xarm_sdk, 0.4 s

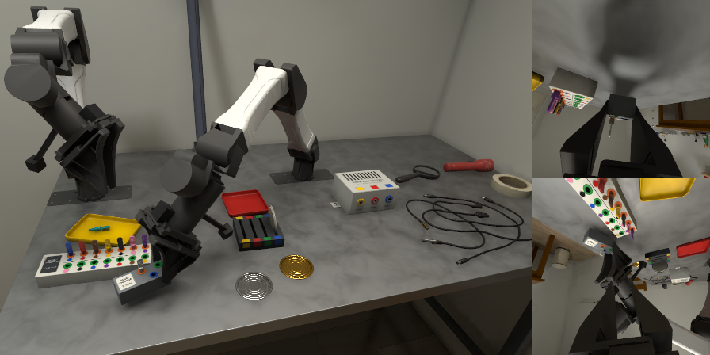R 341 -216 181, 36 61 -71, -92 38 -14, 26. L 428 -129 41, 21 -66 -72, 95 32 -2, 40. Camera 940 -115 515, -83 28 -48, 29 96 6
right.set_servo_cartesian([340.6, -216.2, 181.2, -169.0, 44.0, -104.7])
right.set_gripper_position(292)
left.set_servo_cartesian([428.3, -128.7, 41.0, -178.7, 43.5, 109.5])
left.set_gripper_position(448)

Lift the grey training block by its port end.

right.set_servo_cartesian([354.1, -170.9, 216.8, -168.5, 44.3, -96.7])
left.set_servo_cartesian([420.5, -78.6, 137.6, -184.4, 52.5, 93.0])
left.set_gripper_position(332)
